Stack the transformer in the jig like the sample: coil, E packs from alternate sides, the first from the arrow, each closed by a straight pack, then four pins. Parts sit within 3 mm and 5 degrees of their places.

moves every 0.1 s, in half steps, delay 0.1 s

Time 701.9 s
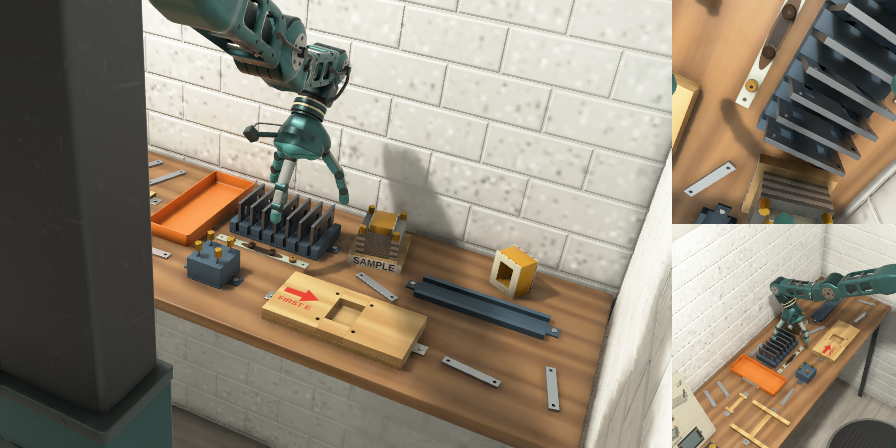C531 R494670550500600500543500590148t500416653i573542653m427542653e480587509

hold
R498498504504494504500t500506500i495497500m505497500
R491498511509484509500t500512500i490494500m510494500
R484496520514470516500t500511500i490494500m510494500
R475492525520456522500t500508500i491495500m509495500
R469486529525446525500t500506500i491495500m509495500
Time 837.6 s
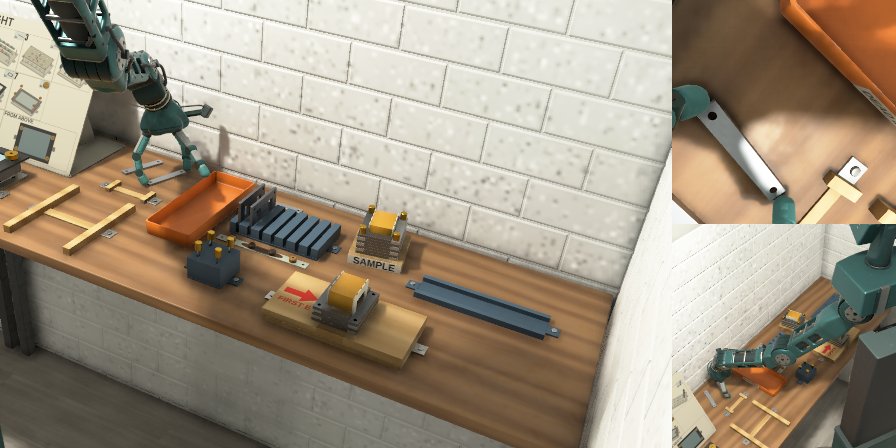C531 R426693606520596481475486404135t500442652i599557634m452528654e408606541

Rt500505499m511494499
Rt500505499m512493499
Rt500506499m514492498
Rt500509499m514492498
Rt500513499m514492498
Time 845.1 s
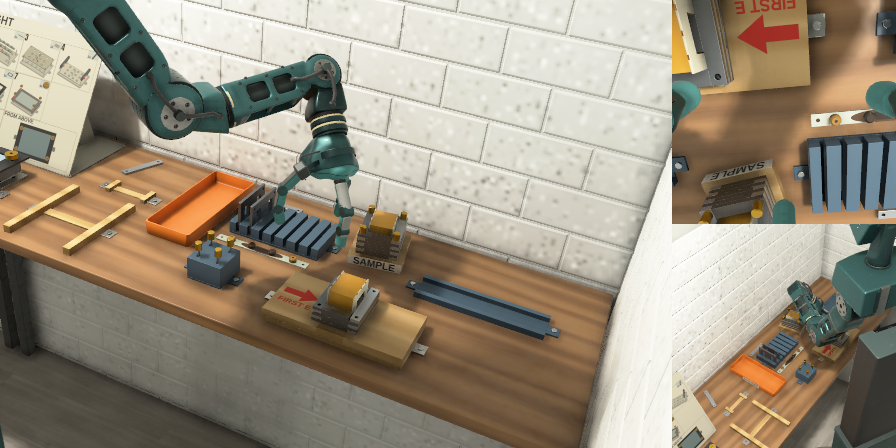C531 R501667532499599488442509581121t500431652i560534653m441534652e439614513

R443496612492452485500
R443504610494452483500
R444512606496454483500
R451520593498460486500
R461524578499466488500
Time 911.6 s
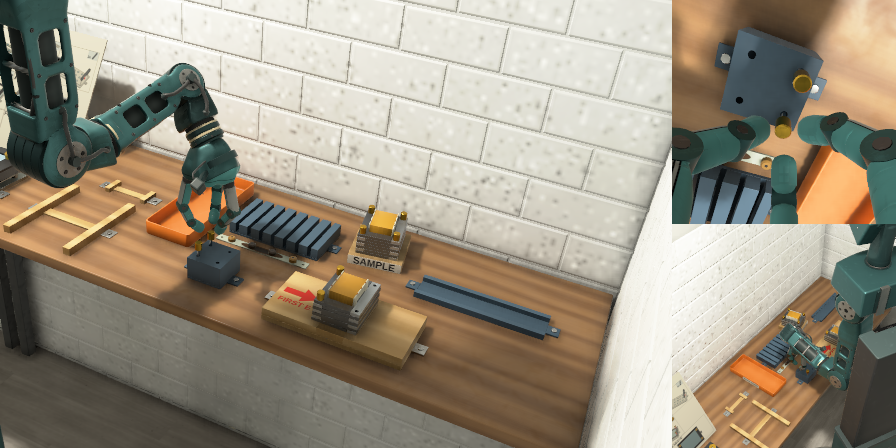C531 R456679533500600500418500558023t500480653i517510653m483510653e406625488

R502518500
R500506500
hold
hold
Rt500508500i493496500m506496500
Ri492495499m508496499
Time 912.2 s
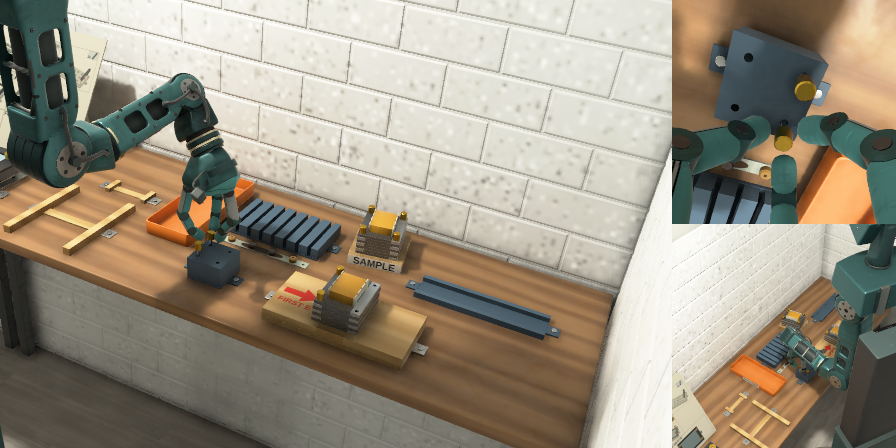C531 R456682533500600500418500558020t500482653i516509653m484509653e406625488

Ri491495498m508495499
Ri491495497m509495497
Rt500503499i489494495m510494496
Rt500504498m510494495
Rt500506497
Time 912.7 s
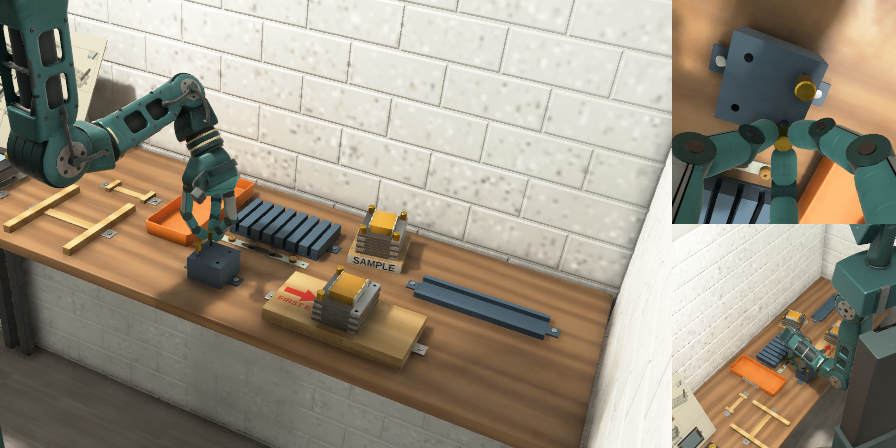C531 R456681533500600500418500558009t500486653i510506653m489506653e406625488

Rt500507496
Rt500508496
Rt500509495
hold
hold
R500478500
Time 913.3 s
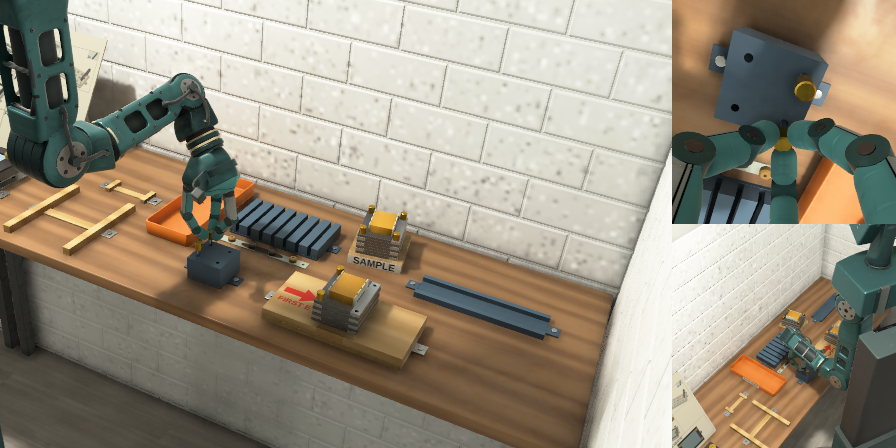C531 R456682533500600500418500558008t500487652i510506653m489506653e406625488

R500456500
R502444500500502500500
R506444497
R524448481500506500500
R548456463500514500500
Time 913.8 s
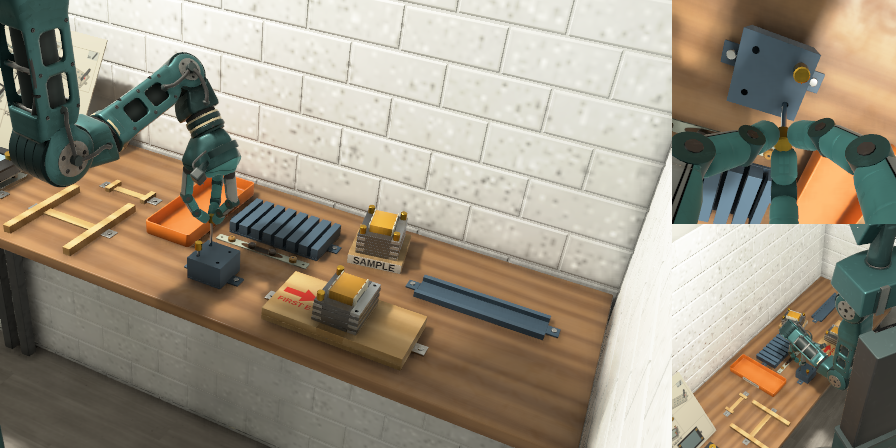C531 R458669532500600500419500559008t500487652i510506653m489506653e407625489

R572464446500520500500
R590468434500524500500
R599472424500526500500
R601476423500528498500
R605480421500528498500
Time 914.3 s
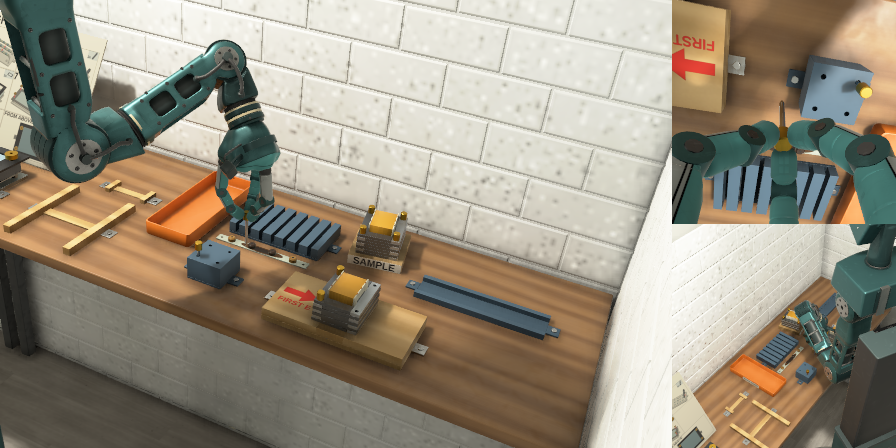C531 R481660515500600501434499575008t500487652i510506653m489506653e416624494

R605484421498528498500
R601490423498526498500
R595494428498524498500
R585500437500522498500
R575504444500520498500
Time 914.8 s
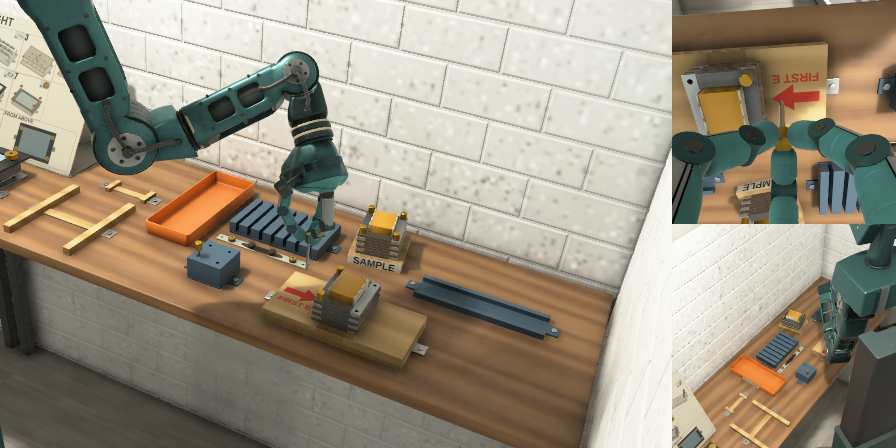C531 R504658497500600501451499587008t500487652i510506653m489506653e436619495

R566510451498518498500
R557516458498516498500
R544524469500512498500
R528528479500508498500
R513520489
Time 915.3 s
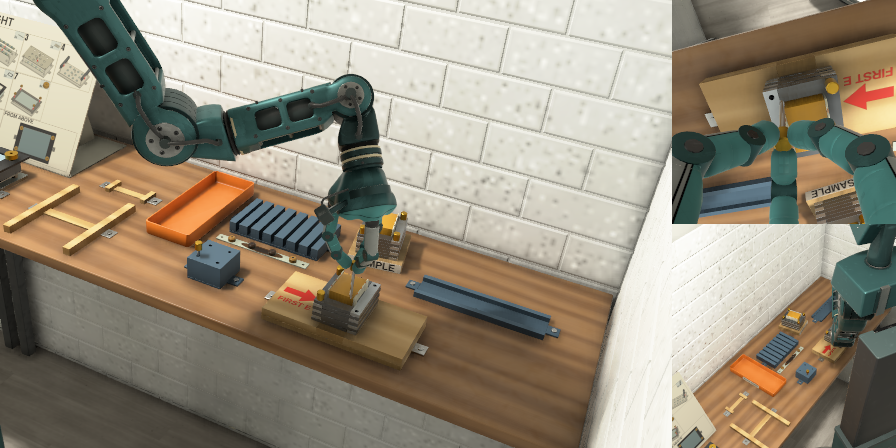C531 R519663486501600501465499593008t500487652i510506653m489506653e447614493

hold
hold
hold
hold
R502504502506502501500
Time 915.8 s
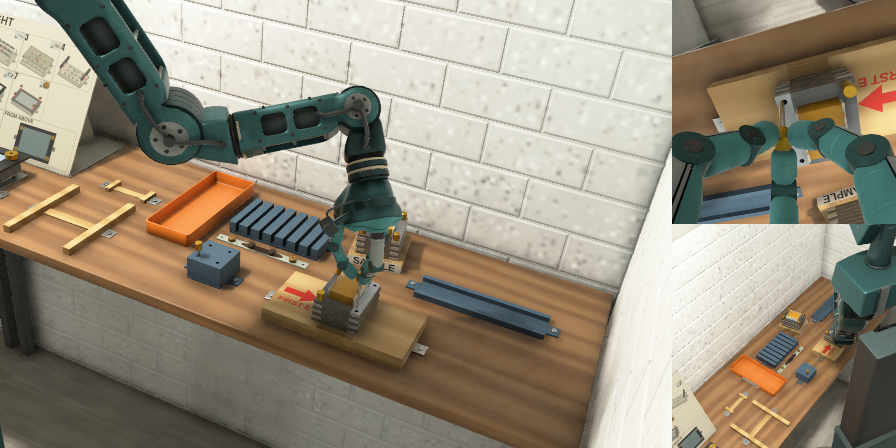C531 R520664485502600501465500594008t500487652i510506653m489506653e447614493

R502506502510502499500
R502506502508500499500
R500506500
R498506500
R500508500
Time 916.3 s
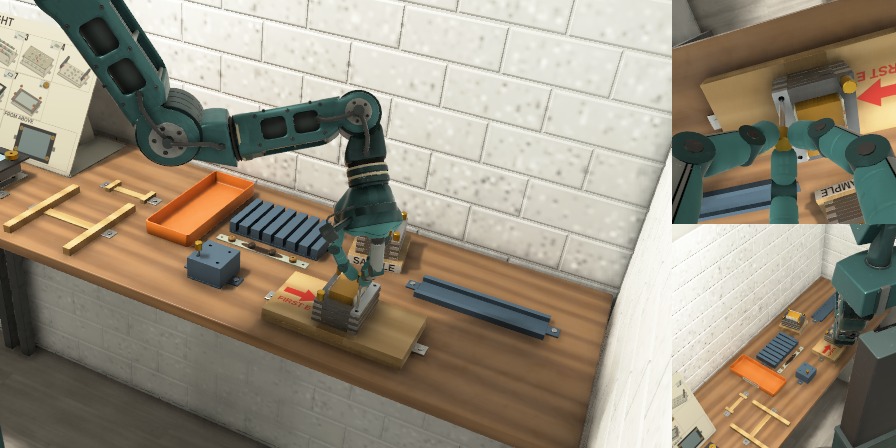C531 R520665486502600506465495594008t500487652i510506653m489506653e447614492

R500510502
R500510500
R500512500
R500512500
R500510500
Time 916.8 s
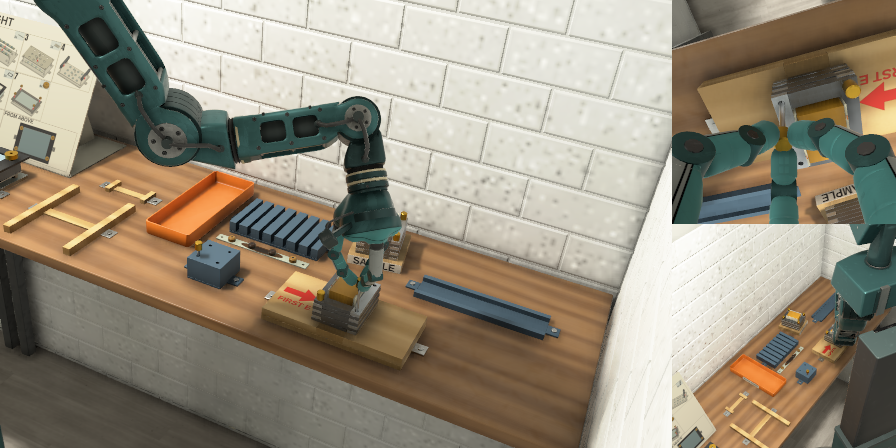C531 R520669486502600506465495594008t500487652i510506653m489506653e447614492

R500510500
R500512500
R500512500
R500512500
R500512500
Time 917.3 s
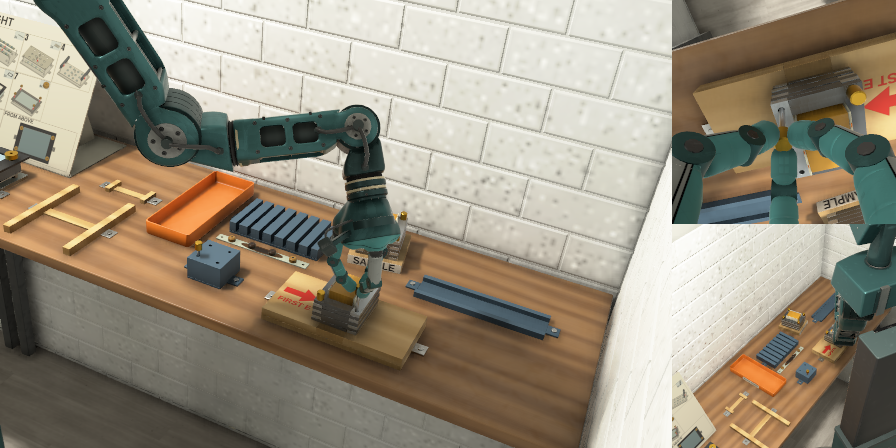C531 R520671486502600506465495594008t500487652i510506653m489506653e447614492

R500512500
R498512500
R500510500
R500510500
R500512500
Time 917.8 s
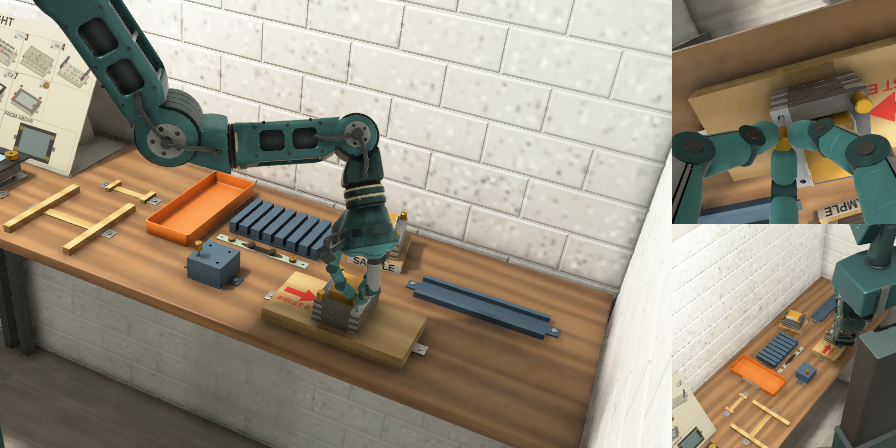C531 R520674486502600506465495594008t500487652i510506653m489506653e447614492

R500512500
R500512500
R500510500
R498512500
R500512500
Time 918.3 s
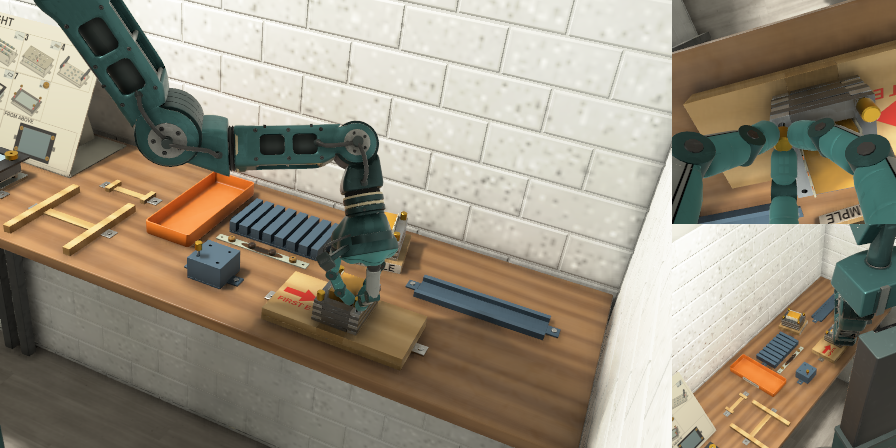C531 R520678486502600506465495594008t500487652i510506653m489506653e447614492

R500512500
R500508500
hold
hold
hold
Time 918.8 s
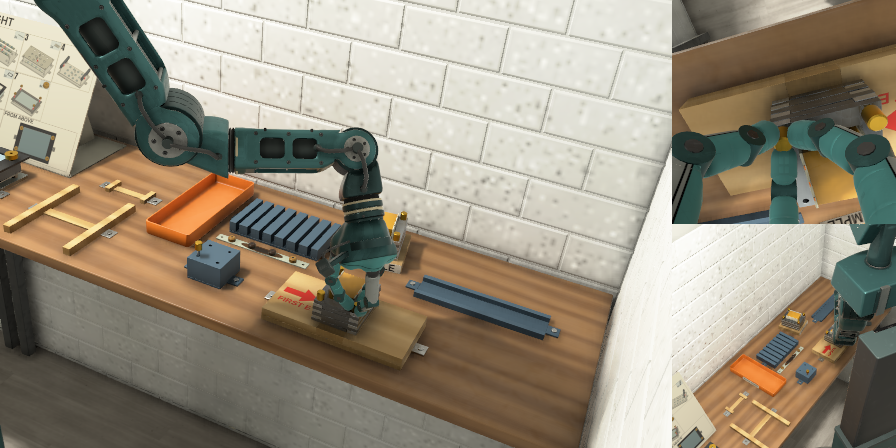C531 R520680486502600506465495594008t500487652i510506653m489506653e447614492

Rt500491500i507504500m493504500
Rt500491499i506504500m494504500
Rt500492498i506504499m494504499
Rt500497500i504503500m496502500
Rt500501501i502501500m499501500
hold
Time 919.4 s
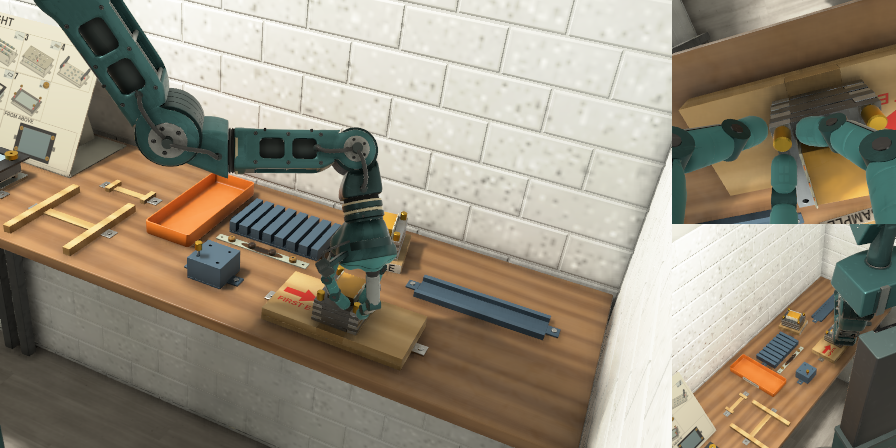C531 R520679486502600506465495594024t500479652i517510652m483510652e447614492

Rt500502501
hold
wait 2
R498484502500506500500
R491468505500514500500
R478466514500530500500
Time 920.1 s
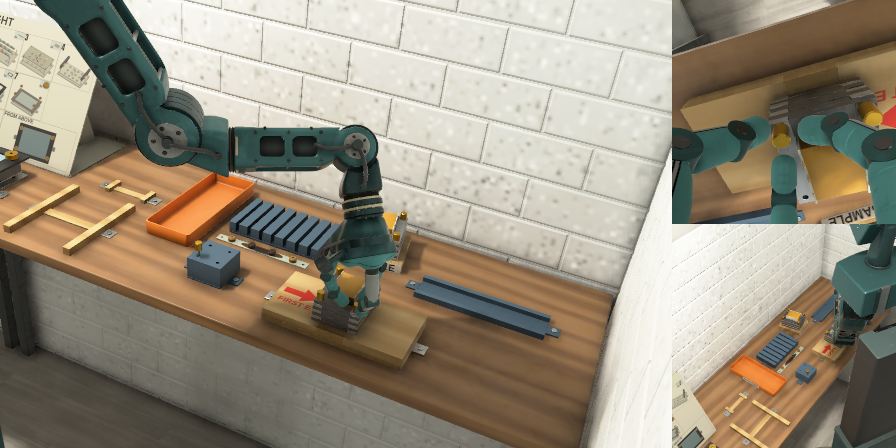C531 R519676486503600506470495595023t500480652i517510652m483510653e447614492

R464476520500548502500
R453482527498562502500
R448486530498568500500
R448490530504560486500
R447494528509548473500
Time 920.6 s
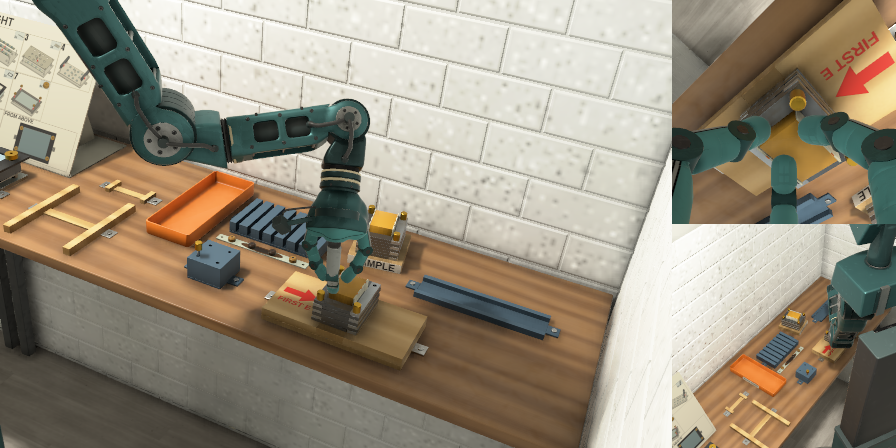C531 R508671493509600504520495598023t500480652i517510652m483510653e442617495

R443496528514542461500
R441496528521544456500
R445496526529550459500
R451496525534554466500
R457498523539556474500
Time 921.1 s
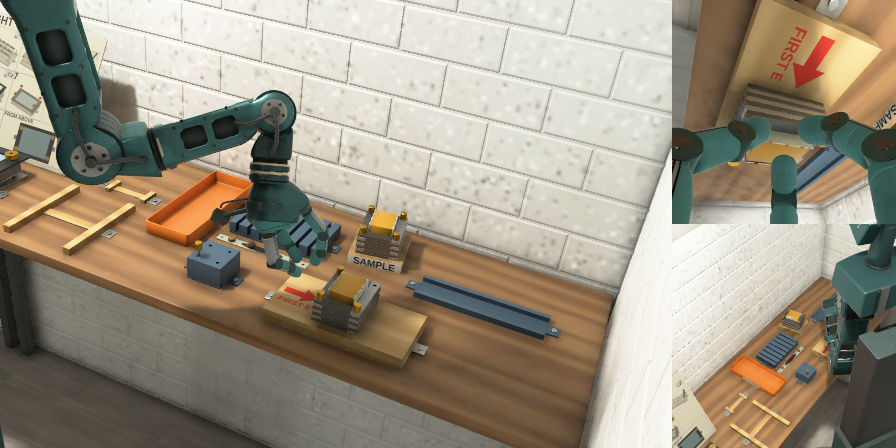C531 R495670500546588511552464577023t500480652i517510652m483510653e415624491

R459500522540558482500
R462500520541560491500
R464498520543560497500
R466498518542562503500
R468500519542562507500
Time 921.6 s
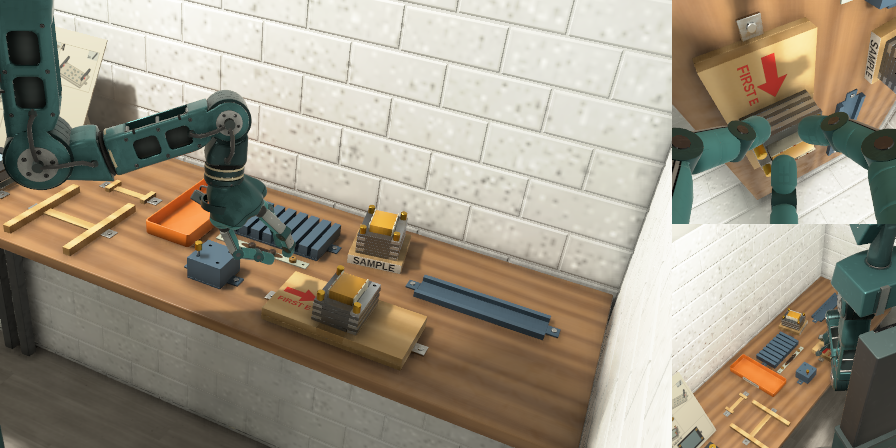C531 R485669506560579512576439523023t500480652i517510652m483510653e401625487

R468500519541560513500
R470498519540560519500
R468498521538560524500
R468500521535558528500
R463500522533556532500
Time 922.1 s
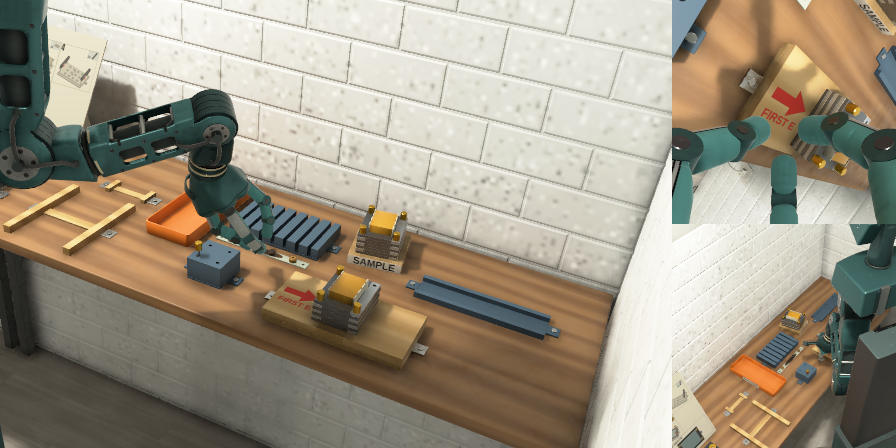C531 R475669511549587509580460454023t500480652i517510652m483510653e397624487

R461500522528556535500
R457500525521556543500
R454502529515552548500
R448504534504548553500
R444508534494546552500
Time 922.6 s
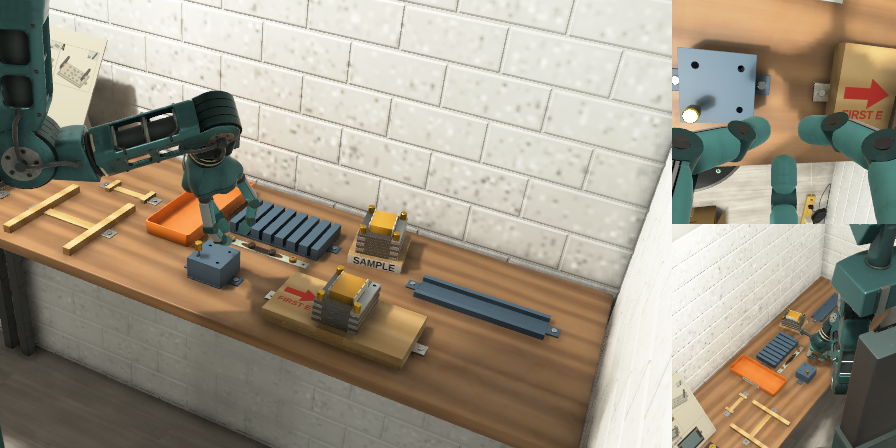C531 R462670519514599505557496418023t500480652i517510652m483510653e400624487

R448510532494548540500
R455512527496548522500
R464514518499540510500
R477514511500530502500
R489510505
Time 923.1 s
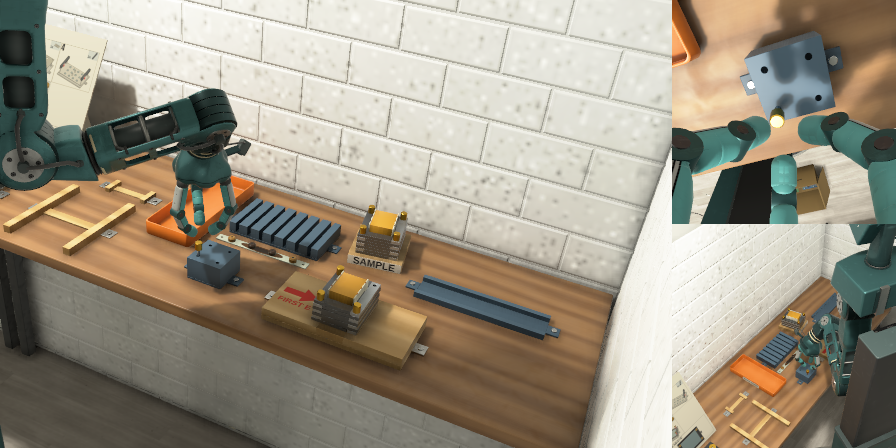C531 R452673524499600500527500404023t500480652i517510652m483510653e396624485

hold
R502502500502500500500
R502500500
hold
R500502500
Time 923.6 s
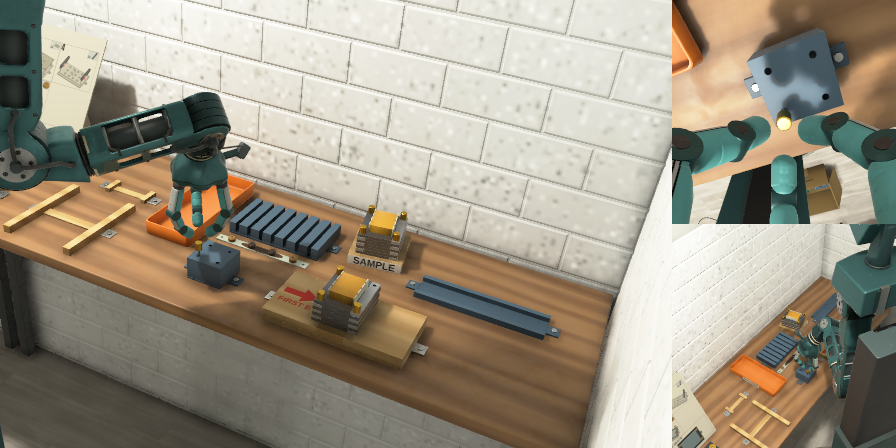C531 R452674524500600500525500403023t500480652i517510652m483510653e395624484

R500516500
R500530500
R500536498498500500500
R500532498
R500520500
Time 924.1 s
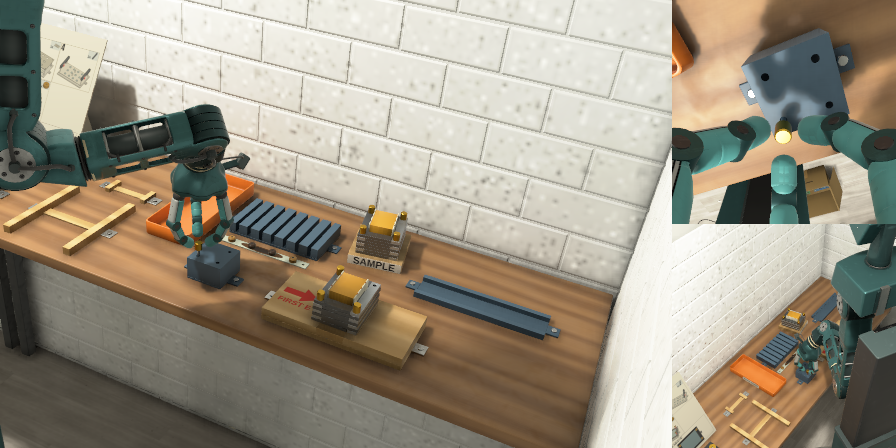C531 R452681524500600499525500403023t500480652i517510652m483510653e395624484

hold
hold
hold
Rt500507500i493496500m507496500
hold
Ri492495499m508495499
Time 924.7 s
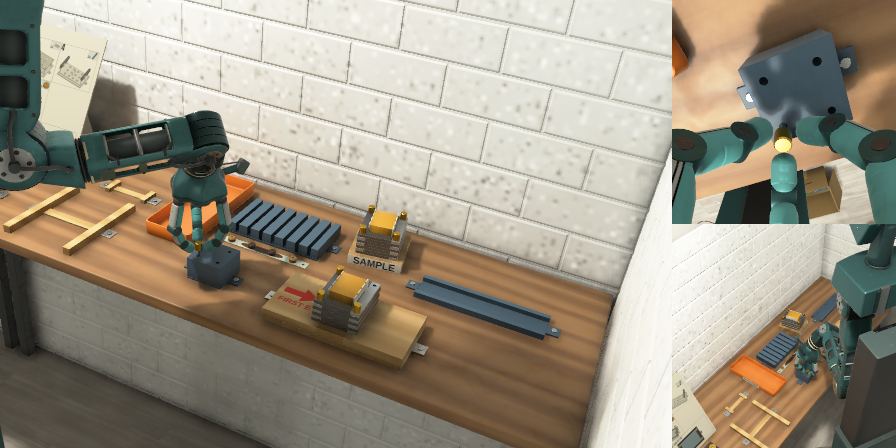C531 R452682524500600500525500403013t500486653i513507653m487507653e395624484

Rt500502500i491495497m509495497
Rt500503500i490494496m511494496
Rt500504499m510494495
Rt500506498i490494495
Rt500507497
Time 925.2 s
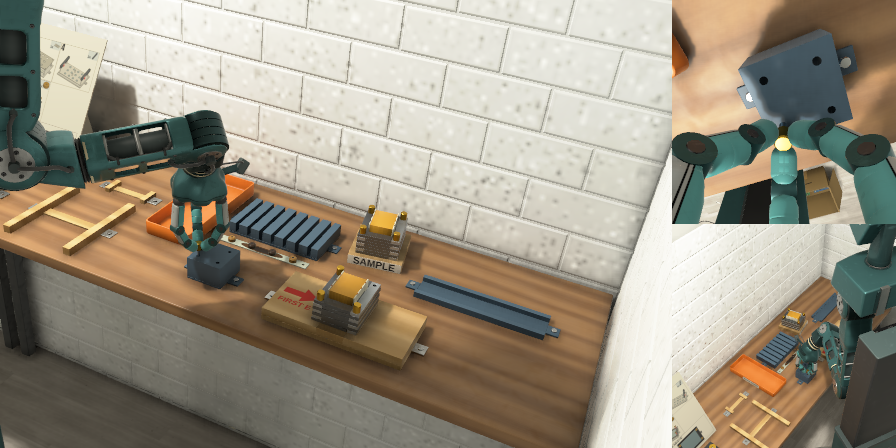C531 R452681524500600500525500403008t500487653i511506653m490506653e395624484

Rt500508496
Rt500509495
hold
hold
R500478500
R500456500
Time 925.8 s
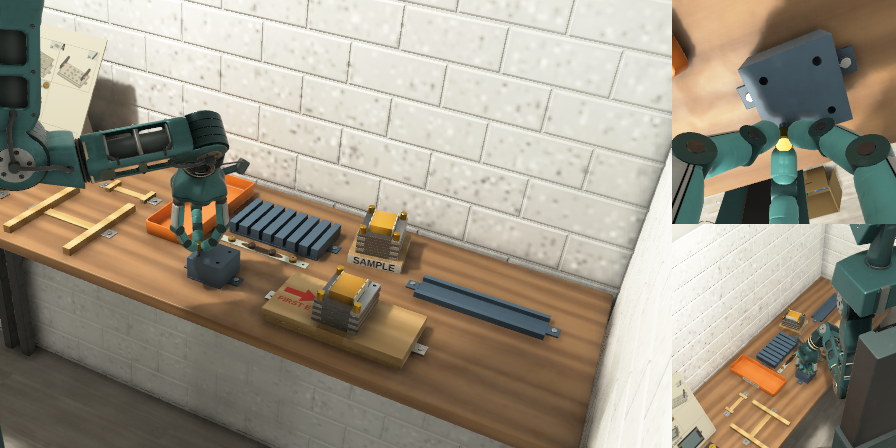C531 R452679524500600500525500403008t500488653i511506653m489506653e395624484

R500444500500502500500
R504442498500504500500
R527448493500516500500
R554458484500530500500
R583466477500546500500
